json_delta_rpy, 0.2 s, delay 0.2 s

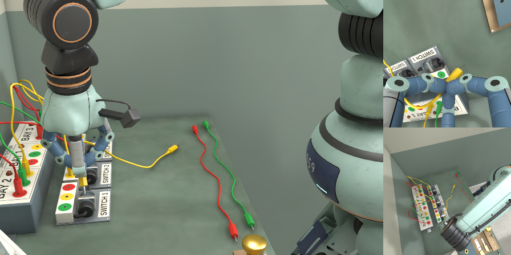R 535 140 138, 1 -17 -98, 83 56 -9, 1, tips 0 -9 133, 6 4 129, -7 6 133. Base. Camera 455 749 483, -14 -90 -42, -99 15 0

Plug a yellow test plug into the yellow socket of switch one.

{"arm": {"position": {"x": 6.0, "y": -35.8, "z": -9.8}, "rotation": {"roll": -7.8, "pitch": -0.5, "yaw": 0.6}, "grip": 0.00}}
